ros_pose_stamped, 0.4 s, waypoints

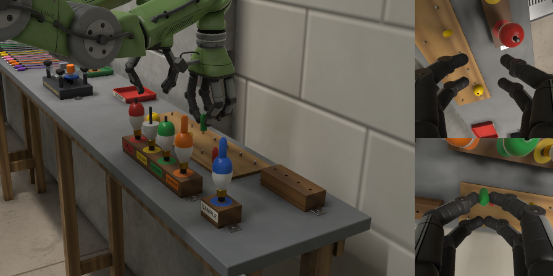R 522 -74 122, 1 0 -100, -19 98 0, 10, tips 18 -13 147, 18 13 146, -18 7 144, -18 -8 144. L 487 120 143, 0 0 -100, -93 36 0, 41, tips 19 28 146, 18 -28 146, -18 -29 147, -18 29 146. Base. Camera -74 -1001 500, 50 79 -36, 85 -53 2
right_pose: {position: {x: 0.5221, y: -0.0743, z: 0.1216}, orientation: {x: -0.093, y: 0.996, z: -0.001, w: 0.007}}
right_gripper: {position: 0.0098}
right_thumb: {thumb_x: 0.0183, thumb_y: -0.0126, thumb_z: 0.1467}
right_index: {index_x: 0.0184, index_y: 0.0132, index_z: 0.1465}
right_middle: {middle_x: -0.0184, middle_y: 0.0067, middle_z: 0.1444}
right_ring: {ring_x: -0.0184, ring_y: -0.0079, ring_z: 0.1444}
left_pose: {position: {x: 0.4869, y: 0.1199, z: 0.1426}, orientation: {x: 0.565, y: -0.825, z: -0.002, w: 0.001}}
left_gripper: {position: 0.0407}
left_thumb: {thumb_x: 0.0186, thumb_y: 0.0285, thumb_z: 0.1462}
left_index: {index_x: 0.0184, index_y: -0.0283, index_z: 0.1461}
left_middle: {middle_x: -0.0184, middle_y: -0.0290, middle_z: 0.1465}
left_ring: {ring_x: -0.0184, ring_y: 0.0290, ring_z: 0.1464}
base: {forward: 0.0000, left: 0.0000, turn_left: 0.000}

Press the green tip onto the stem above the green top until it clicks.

right_pose: {position: {x: 0.4694, y: -0.0493, z: 0.1674}, orientation: {x: -0.010, y: 1.000, z: 0.000, w: 0.000}}
right_gripper: {position: 0.0000}
right_thumb: {thumb_x: 0.0183, thumb_y: -0.0072, thumb_z: 0.1447}
right_index: {index_x: 0.0184, index_y: 0.0055, index_z: 0.1437}
right_middle: {middle_x: -0.0184, middle_y: 0.0054, middle_z: 0.1438}
right_ring: {ring_x: -0.0184, ring_y: -0.0068, ring_z: 0.1440}
left_pose: {position: {x: 0.5339, y: 0.2027, z: 0.1053}, orientation: {x: 0.433, y: -0.901, z: -0.002, w: -0.002}}
left_gripper: {position: 0.0408}
left_thumb: {thumb_x: 0.0186, thumb_y: 0.0283, thumb_z: 0.1461}
left_index: {index_x: 0.0184, index_y: -0.0282, index_z: 0.1460}
left_middle: {middle_x: -0.0184, middle_y: -0.0291, middle_z: 0.1465}
left_ring: {ring_x: -0.0184, ring_y: 0.0291, ring_z: 0.1464}
base: {forward: -0.0001, left: -0.0001, turn_left: 0.000}
